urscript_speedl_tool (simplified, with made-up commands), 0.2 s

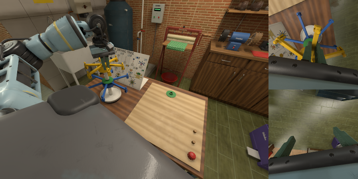R 517 227 -85, 0 100 1, 15 -1 99, 110. L -158 291 490, 1 100 0, -89 1 -46, 11. Base. Head 39 44. Camera 1424, 0 69 72, 100 0 0

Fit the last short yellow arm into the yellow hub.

right: speedl(in_tool([0.000, 0.000, 0.000, 0.00, 0.00, 0.00]), a=5)
right: rq_move(0)
left: speedl(in_tool([-0.002, 0.001, 0.027, 0.00, 0.00, 0.00]), a=5)
left: rq_move(255)
set_base([0.000, 0.000, 0.00])
set_head([0.00, 0.00])
